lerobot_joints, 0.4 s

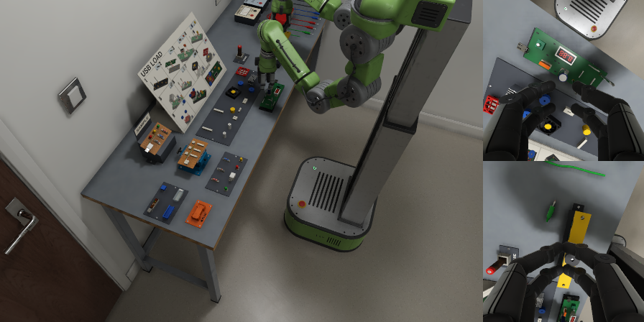R joints 13 -24 86 48 124 143 -82, 468 -287 985, 0 0 -100, -97 -22 0, 0, tips 18 -7 146, 18 6 146, -18 5 146, -18 -8 146. L joints -27 -8 38 89 106 163 72, 425 29 937, 3 0 -100, -48 88 -1, 22, tips 19 19 146, 18 -19 146, -18 -19 147, -18 19 146. Torso joints 779. Base. Camera 75 1136 1997, 22 -54 -81, -93 -38 -1
{"right_j1.pos": 13.0, "right_j2.pos": -23.6, "right_j3.pos": 86.2, "right_j4.pos": 47.7, "right_j5.pos": 123.7, "right_j6.pos": 143.2, "right_j7.pos": -82.2, "right_grip.pos": 0, "right_thumb_x.pos": 18.5, "right_thumb_y.pos": -7.1, "right_thumb_z.pos": 145.9, "right_index_x.pos": 18.4, "right_index_y.pos": 5.8, "right_index_z.pos": 146.3, "right_middle_x.pos": -18.4, "right_middle_y.pos": 5.4, "right_middle_z.pos": 146.1, "right_ring_x.pos": -18.4, "right_ring_y.pos": -7.6, "right_ring_z.pos": 145.9, "left_j1.pos": -26.7, "left_j2.pos": -8.0, "left_j3.pos": 37.9, "left_j4.pos": 89.5, "left_j5.pos": 105.8, "left_j6.pos": 162.8, "left_j7.pos": 71.9, "left_grip.pos": 18, "left_thumb_x.pos": 18.7, "left_thumb_y.pos": 19.1, "left_thumb_z.pos": 146.4, "left_index_x.pos": 18.4, "left_index_y.pos": -19.1, "left_index_z.pos": 146.3, "left_middle_x.pos": -18.4, "left_middle_y.pos": -19.1, "left_middle_z.pos": 146.6, "left_ring_x.pos": -18.4, "left_ring_y.pos": 19.3, "left_ring_z.pos": 146.2, "t1.pos": 778.6, "forward.pos": 0.0, "left.pos": 0.0, "turn_left.pos": 0.0}

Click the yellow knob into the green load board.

{"right_j1.pos": 13.0, "right_j2.pos": -23.4, "right_j3.pos": 86.1, "right_j4.pos": 47.7, "right_j5.pos": 123.7, "right_j6.pos": 143.1, "right_j7.pos": -82.1, "right_grip.pos": 0, "right_thumb_x.pos": 18.5, "right_thumb_y.pos": -4.5, "right_thumb_z.pos": 144.8, "right_index_x.pos": 18.4, "right_index_y.pos": 2.1, "right_index_z.pos": 144.2, "right_middle_x.pos": -18.4, "right_middle_y.pos": 2.1, "right_middle_z.pos": 144.4, "right_ring_x.pos": -18.4, "right_ring_y.pos": -3.7, "right_ring_z.pos": 144.1, "left_j1.pos": -17.5, "left_j2.pos": -6.1, "left_j3.pos": 41.9, "left_j4.pos": 82.2, "left_j5.pos": 113.4, "left_j6.pos": 155.4, "left_j7.pos": 46.2, "left_grip.pos": 23, "left_thumb_x.pos": 18.7, "left_thumb_y.pos": 22.6, "left_thumb_z.pos": 146.4, "left_index_x.pos": 18.4, "left_index_y.pos": -22.7, "left_index_z.pos": 146.3, "left_middle_x.pos": -18.4, "left_middle_y.pos": -22.4, "left_middle_z.pos": 146.6, "left_ring_x.pos": -18.4, "left_ring_y.pos": 22.8, "left_ring_z.pos": 146.2, "t1.pos": 778.6, "forward.pos": 0.1, "left.pos": 0.0, "turn_left.pos": 0.0}
